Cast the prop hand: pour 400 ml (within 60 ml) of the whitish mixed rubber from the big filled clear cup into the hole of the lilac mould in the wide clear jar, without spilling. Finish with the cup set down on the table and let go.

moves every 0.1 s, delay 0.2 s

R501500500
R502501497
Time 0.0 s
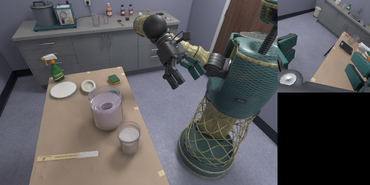C542 R546581347550547427425482437112e511594501

R503504494e498502496
R504510487500501499500e495506490
R505516479499503498500e495504487
R507523470499504498500e497498484
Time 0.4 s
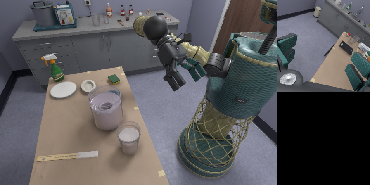C542 R546582345550547427425482437112e511594500

R510530464498504497500
R511535461498505497500
R510539462498507497500
R509541465498509496500
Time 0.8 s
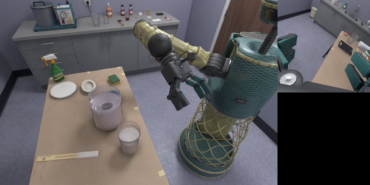C542 R550593332547544424421484441112e509594493

R508545468498510496500
R505548473497512496500
R503551480497514496500
R500550491497516496500
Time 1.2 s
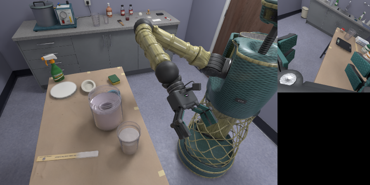C542 R553612317539540417413487453112e510589484

R497546501497518497500
R494540509497519497500e540438483
R490535515497519498500e535451483
R485533519498520499500e532459481
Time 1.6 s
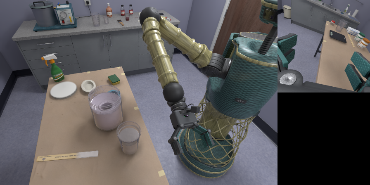C542 R553633314521533408404491475112e519572477

R484529522498520499500e531464479
R486525523498520499500e528470478
R486521524498520499500
R485519524498520500500
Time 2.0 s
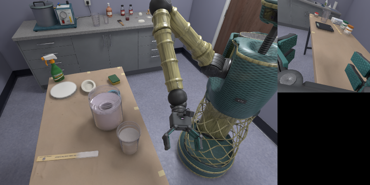C542 R547646322495529405400494503112e531556470

R484517523498520500500
R485515522498520500500e516489472
R486513521497520501500e514491470
R486513521498520501500
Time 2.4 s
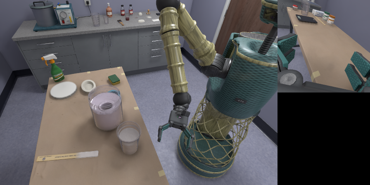C542 R540654332468526409405496532112e539548461

R485512519498520501500
R485510518498520501500
R486508516498520501500e507501468
R486507514497520501500e507502467
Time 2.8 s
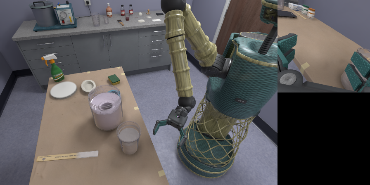C542 R534660341443523421418497558112e543546450

R487507513497520502500
R486507512498520502500
R486506510498520502500
R487505509498520502500e504509471
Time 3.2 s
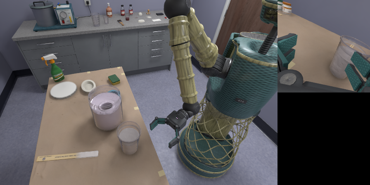C542 R528663347423519440438498579112e545548437

R488504507498520502500e505509472
R489504506498520502500e503510473
R488503505498519502500e502511475
R489503503499517502500
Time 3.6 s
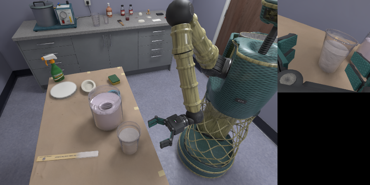C542 R522666351408516464463499593112e547552425

R492502501500515502500
R495501500500511501500
R497500500499507501500
R498500501
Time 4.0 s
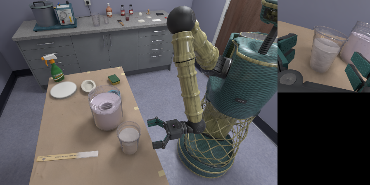C542 R517667352402513487487499599112e547556416

R500500501500501500500
hold
hold
R500500499
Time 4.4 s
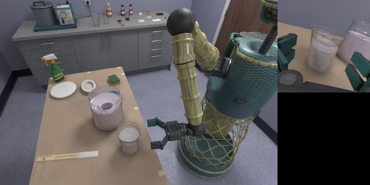C542 R517667352401512492491500600112e547558414

R499502500
R496504500
R491508501
R485513501
R478518501
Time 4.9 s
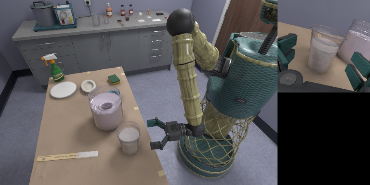C542 R516668352401512491491500600112e546558414

R471522501
R468522500
R468518499e489514498
R471512499
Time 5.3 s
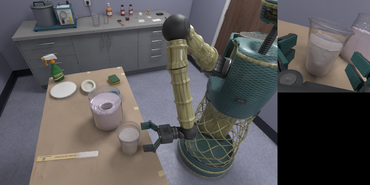C542 R506675353401512492492500600112e541564413

R476507498
R481504499
R487501499
R493500499
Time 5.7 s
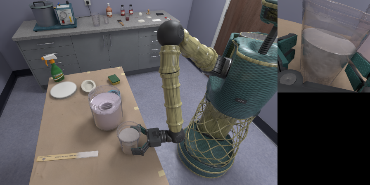C542 R493682352401512492492500600112e537569413

hold
hold
R501499500500500500482
hold
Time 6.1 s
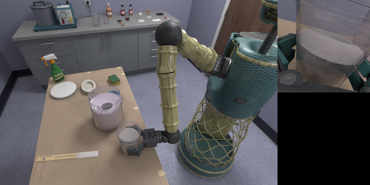C542 R490682352401512492491500600112e536570414

hold
hold
hold
hold
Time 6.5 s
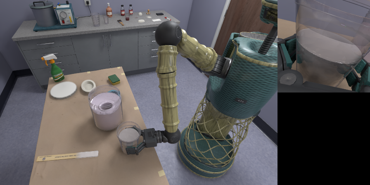C542 R490682352401512492491500600098e536570414

R500500500500500500495
R500499500
R500497500
R500493500
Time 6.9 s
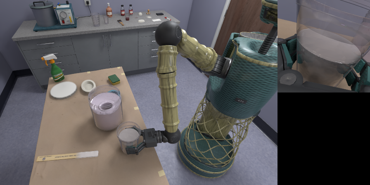C542 R490682352401512492491500600097e536570414

R500484500
R502476501
R503468502500502501500e510480513
R502462503500503501500e513476515
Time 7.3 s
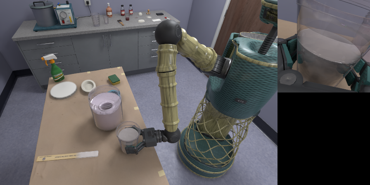C542 R489680352401513491491500600096e536568416

R501455505500505500500e513474521
R501450508500507500500e514473524
R501447511500510500500e516473524
R501446513499512501500e517475523
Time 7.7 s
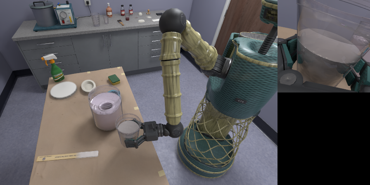C542 R490665353401512496496500600096e540558423

R501446517499513501500e516478522
R500448521500515501500e516479520
R497451525500517501500e514482517
R496455527501518500500e512486515
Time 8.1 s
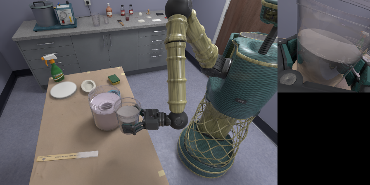C542 R489643359402513512512500599096e547547434

R495462530503518499500e511488514
R495468533506516498500e520484506
R497475533510513496500e528481499
R499480530513511494500e524485499
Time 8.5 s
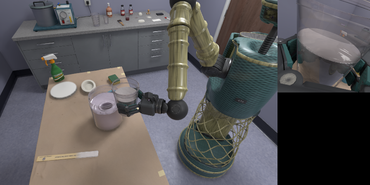C542 R487624371408513537537498593097e552541442

R499485529514510493500e526486494
R497490529514509492500e523488493
R496493528514507491500e518491495
R494496528514506490500e520492491
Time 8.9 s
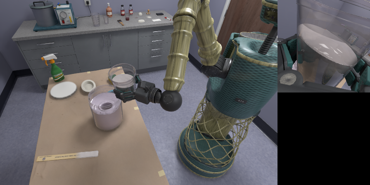C542 R485616385417512554551478583097e563534442

R491499529514506490500e513496493
R489503529513506490500e500501500
R486508530511505492500
R484511529508503494500
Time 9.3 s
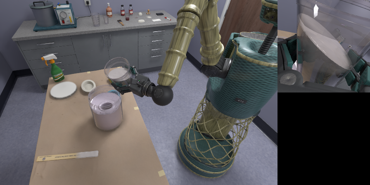C542 R482615399425511566553451569097e570531440

R486510522505502496500
R490508516503501498500
R494505510501500499500
R496503506
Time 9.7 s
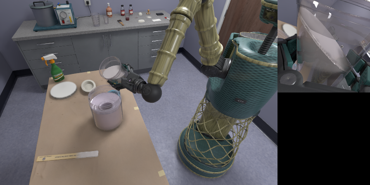C542 R475620410429510570552440561097e565533442

hold
hold
hold
hold
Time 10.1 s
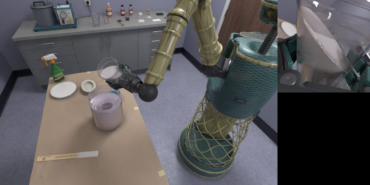C542 R473622413429510570551439560097e564533443

hold
hold
hold
R502497500
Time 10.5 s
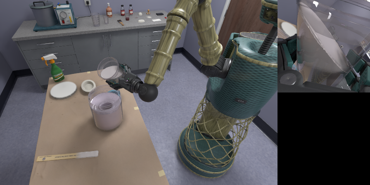C542 R473622413429510570551439560097e564533443

hold
hold
hold
hold
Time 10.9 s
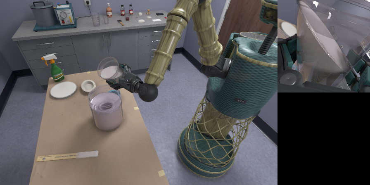C542 R473622413429510570551439560097e564533443

R502498500
hold
hold
hold
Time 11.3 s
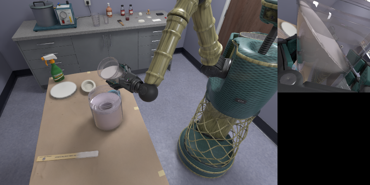C542 R473622413429510570551439560097e564533443

hold
hold
hold
hold
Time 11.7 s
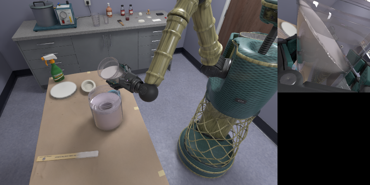C542 R473622413429510570551439560097e564533443

hold
hold
hold
R502498500503500497500
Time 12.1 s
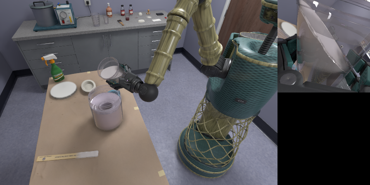C542 R473622413429510570551439560097e564533443

R502499501507500495500
R501500502510500492500
R501500502511500490500
R501499502510500491500
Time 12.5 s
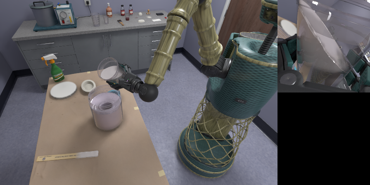C542 R473622413430509571548432556097e564533442

R501499501508500493500
R502500500506500495500
R502500500505500496500
R501500500504500497500
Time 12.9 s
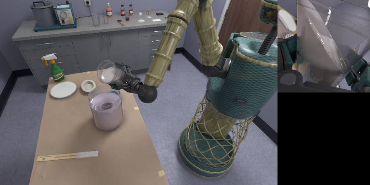C542 R473623414431508571539420546097e564533440

R501499500503500498500
R501499500502500499500
R501498500502500499500
R502498500502500498500
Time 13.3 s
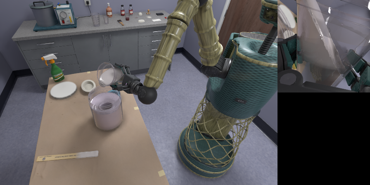C542 R473624414431506572535416541097e564534439

hold
R501498500501500499500
R501498500501501499500
R501498499501500499500
